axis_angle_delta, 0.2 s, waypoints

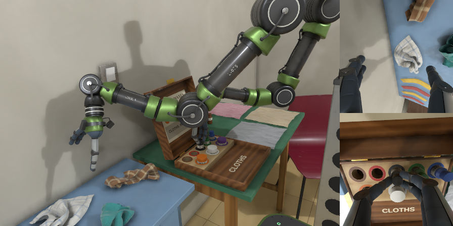R 410 203 856, 2 -2 -100, 17 -98 2, 13, tips 0 -16 145, 12 15 146, -12 14 146. L 532 686 973, 33 34 -88, -94 6 -33, 126, tips 0 75 145, 12 -74 147, -12 -74 147. Base. Camera -220 948 1357, 69 -63 -34, -70 -71 -10

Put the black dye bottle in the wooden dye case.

right position: 0.0 0.0 -0.5; rotation: -0.08 -1.00 0.00 0.5; gripper: 0.0; thumb: 0.0 1.0 -0.4; index: 0.0 -0.9 -0.3; middle: 0.0 -0.9 -0.3
left rotation: 0.69 -0.72 -0.01 0.1
